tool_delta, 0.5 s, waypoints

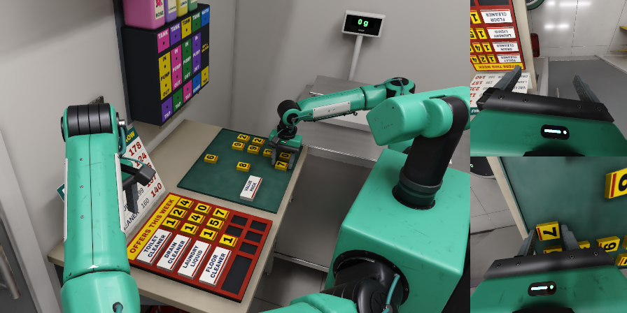R 213 806 1171, 0 100 1, -94 -1 35, 53. L -209 519 530, 0 100 0, -52 0 -85, 110. Camera 1730, 3 56 83, 100 -5 0

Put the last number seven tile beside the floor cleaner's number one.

R500500498500500500480 L500500500500500500500
